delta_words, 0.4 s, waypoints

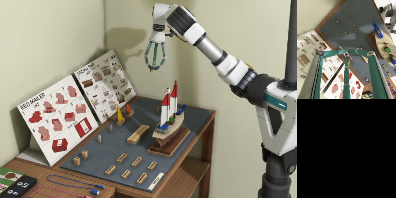R 35 819 2208, -10 99 9, -3 8 -100, 12, tips 0 -13 199, 10 6 198, -11 7 199. Base. Camera 1118, 0 41 91, 100 -1 0

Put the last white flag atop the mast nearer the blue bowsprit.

R right 44 up 38 near 97 tipnear 1 ccw 2 close 12t500509497i488496496m513492495 B500500500
